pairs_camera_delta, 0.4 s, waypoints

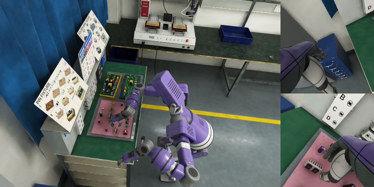R -197 259 1645, -5 67 74, -99 -12 4, 35, tips 15 22 124, 24 72 126, 7 72 125, -10 40 66. L -79 447 1330, -6 67 74, 98 -10 17, 96, tips 15 12 123, 21 -106 124, 4 -106 125, -13 -107 122. Base. Camera 1480, 6 -68 -73

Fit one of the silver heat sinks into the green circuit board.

R: position x=-1 y=+10 z=+4 rotation rx=-0.2 ry=-0.2 rz=+0.0 grip=-1 thumb thumb_x=+0 thumb_y=+2 thumb_z=+0 index index_x=+0 index_y=-2 index_z=+0 middle middle_x=+0 middle_y=-1 middle_z=+0 ring ring_x=+0 ring_y=+0 ring_z=-1 | L: position x=+0 y=+0 z=+0 | base forward=+0 left=+0 turn_left=+0.0
